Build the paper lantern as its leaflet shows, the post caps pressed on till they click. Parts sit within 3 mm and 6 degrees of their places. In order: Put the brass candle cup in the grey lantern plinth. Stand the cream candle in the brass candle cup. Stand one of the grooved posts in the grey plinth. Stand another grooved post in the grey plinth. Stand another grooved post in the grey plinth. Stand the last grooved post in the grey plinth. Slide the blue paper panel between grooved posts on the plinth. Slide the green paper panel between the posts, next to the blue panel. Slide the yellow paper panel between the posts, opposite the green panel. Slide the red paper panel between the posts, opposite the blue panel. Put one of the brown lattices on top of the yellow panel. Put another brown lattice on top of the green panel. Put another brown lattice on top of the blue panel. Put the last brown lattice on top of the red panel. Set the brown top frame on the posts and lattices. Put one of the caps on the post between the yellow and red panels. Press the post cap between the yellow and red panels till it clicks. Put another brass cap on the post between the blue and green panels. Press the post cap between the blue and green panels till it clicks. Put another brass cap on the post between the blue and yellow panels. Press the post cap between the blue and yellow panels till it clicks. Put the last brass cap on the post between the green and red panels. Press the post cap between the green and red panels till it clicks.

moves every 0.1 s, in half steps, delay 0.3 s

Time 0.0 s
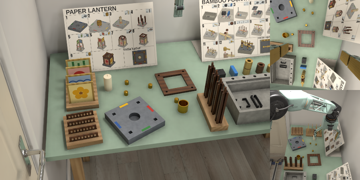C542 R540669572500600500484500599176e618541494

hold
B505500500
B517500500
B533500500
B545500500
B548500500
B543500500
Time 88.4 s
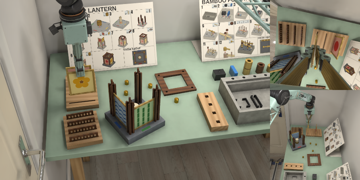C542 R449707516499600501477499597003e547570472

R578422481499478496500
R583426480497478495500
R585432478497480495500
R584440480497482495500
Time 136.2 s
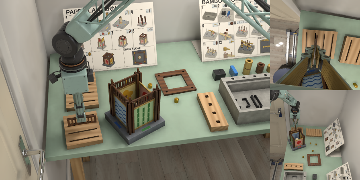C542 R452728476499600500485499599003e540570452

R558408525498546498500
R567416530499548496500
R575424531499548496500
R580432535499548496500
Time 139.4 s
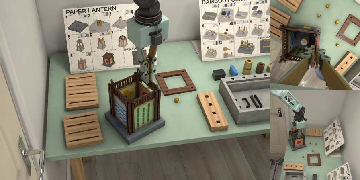C542 R513706501500600500582500557003e585534463

R500504500
hold
hold
R500502500500500500511
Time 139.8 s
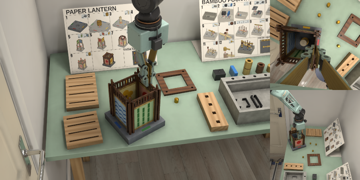C542 R513709501500600500582500557003e582536464

hold
hold
hold
hold
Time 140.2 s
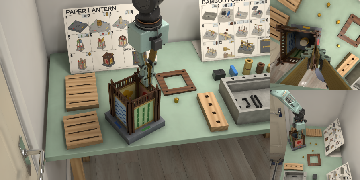C542 R513709501500600500582500557005e582536464

hold
R500488500
R502474500
R505464505500498500500
R507462514500494500507
R523472536500486498500
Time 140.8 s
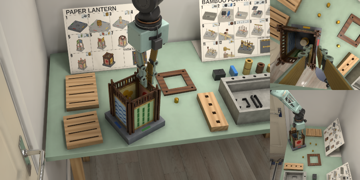C542 R513708501500600500582500557017e583536464

R538486558500476498538
R550504579498464500500
R558516587498456500540
R560528589500452500540
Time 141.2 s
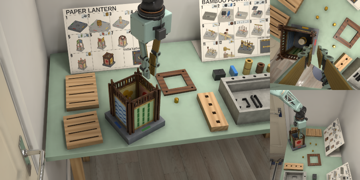C542 R517701506500600501578500563022e588532463

R558536587502448498540
R555544584504444499540
R553550582504442499540
R550560577504444499540
